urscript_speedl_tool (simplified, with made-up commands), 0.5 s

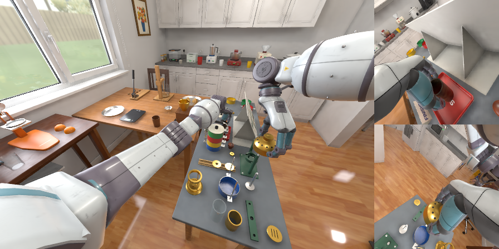R 302 337 342, -1 100 1, 1 1 -100, 72, tips 24 10 153, 30 102 155, 5 103 154. L 293 591 820, 0 100 -1, -67 -1 -74, 70, tips 21 -13 154, 30 -103 155, 6 -103 155. Base. Camera 700, 0 59 81, 100 0 0

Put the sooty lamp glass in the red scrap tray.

right: speedl(in_tool([0.000, 0.000, 0.000, 0.00, 0.00, 0.00]), a=5)
right: rq_move(133)
right: set_thumb([0.000, 0.000, 0.000])
right: set_index([0.000, 0.000, 0.000])
right: set_middle([0.000, 0.000, 0.000])
left: speedl(in_tool([0.000, 0.001, -0.164, 0.00, 0.00, 0.00]), a=5)
left: rq_move(104)
left: set_thumb([0.000, 0.000, 0.000])
left: set_index([0.000, 0.000, 0.000])
left: set_middle([0.000, 0.000, 0.000])
set_base([0.000, 0.000, 0.000])
